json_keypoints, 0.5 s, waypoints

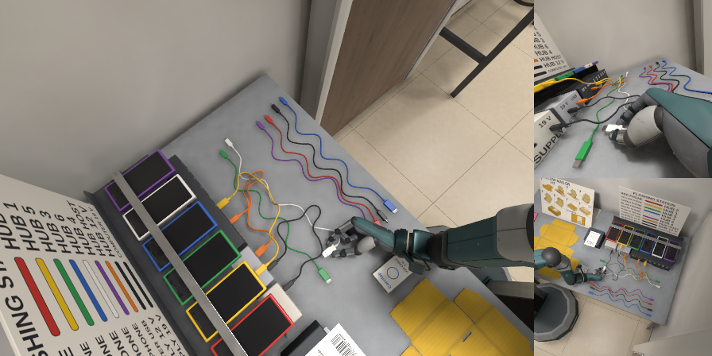R 482 387 9, 17 87 -46, 98 -19 0, 4, tips 18 33 125, 17 58 126, 7 45 64. Base. Camera 521 519 719, 27 -15 -95, -62 -79 -5
{"arm": {"points": [461.9, 282.1, 64.6, 470.4, 388.7, 9.1, 493.7, 384.3, 9.1], "thumb": [18.0, 32.7, 125.1], "index": [17.1, 58.1, 125.6], "middle": [6.5, 44.8, 64.1]}, "base": [0.0, 0.0, 0.000]}

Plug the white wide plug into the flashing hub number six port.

{"arm": {"points": [462.5, 279.4, 72.5, 472.4, 385.2, 15.8, 492.1, 381.4, 15.7], "thumb": [14.8, 55.2, 117.2], "index": [18.9, 40.5, 118.7], "middle": [6.5, 45.0, 63.6]}}
